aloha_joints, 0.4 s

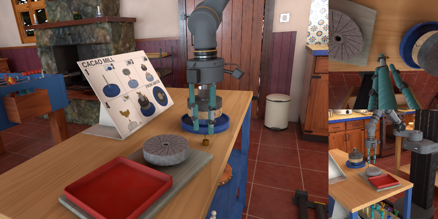R joints 59 -64 35 110 -11 41 -51, 496 -104 64, 0 0 -100, 71 -70 0, 41. Torso joints 717. Camera 320 511 334, 43 -85 -32, -90 -43 -7
[1.028, -1.116, 0.610, 1.917, -0.190, 0.712, -0.885, 0.32, 0.717]

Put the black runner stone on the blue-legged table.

[0.975, -1.011, 0.436, 1.844, -0.273, 1.009, -0.729, 0.56, 0.717]
